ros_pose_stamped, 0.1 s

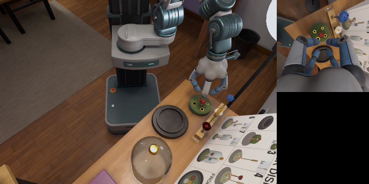R 410 281 137, 18 5 -98, 88 -46 14, 37, tips 0 -28 158, 28 0 157, 0 28 157, -28 0 158. Base. Camera 790 -22 714, -56 5 -83, 7 100 1
pose: {position: {x: 0.4098, y: 0.2805, z: 0.1374}, orientation: {x: 0.849, y: 0.519, z: 0.093, w: 0.025}}
gripper: {position: 0.0366}
thumb: {thumb_x: 0.0000, thumb_y: -0.0278, thumb_z: 0.1575}
index: {index_x: 0.0276, index_y: 0.0000, index_z: 0.1574}
middle: {middle_x: 0.0000, middle_y: 0.0278, middle_z: 0.1574}
ring: {ring_x: -0.0278, ring_y: 0.0000, ring_z: 0.1575}
base: {forward: 0.0000, left: 0.0000, turn_left: 0.000}

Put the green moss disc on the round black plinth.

pose: {position: {x: 0.4089, y: 0.2827, z: 0.1273}, orientation: {x: 0.849, y: 0.519, z: 0.093, w: 0.024}}
gripper: {position: 0.0368}
thumb: {thumb_x: 0.0000, thumb_y: -0.0279, thumb_z: 0.1575}
index: {index_x: 0.0278, index_y: 0.0000, index_z: 0.1574}
middle: {middle_x: 0.0000, middle_y: 0.0279, middle_z: 0.1569}
ring: {ring_x: -0.0286, ring_y: 0.0000, ring_z: 0.1575}
base: {forward: 0.0001, left: 0.0000, turn_left: 0.000}
